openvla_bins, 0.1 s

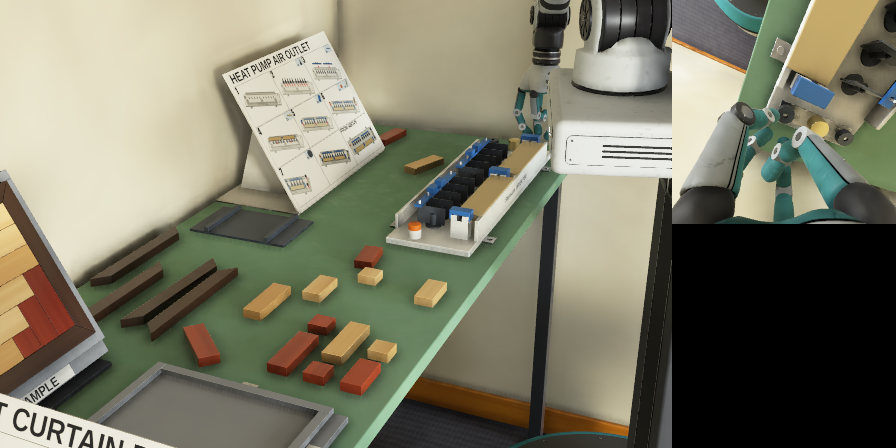R 451 -204 2033, -2 95 31, -56 -26 78, 28, tips 0 -22 147, -21 7 103, 13 18 147, -13 18 147, -21 -7 147. Base. Camera 688, -3 -92 -40

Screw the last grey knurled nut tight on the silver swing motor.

127 130 128 129 103 119 46 128 128 128 128 128 127 128 128 128 128 128 128 128 128 128 128 128 128
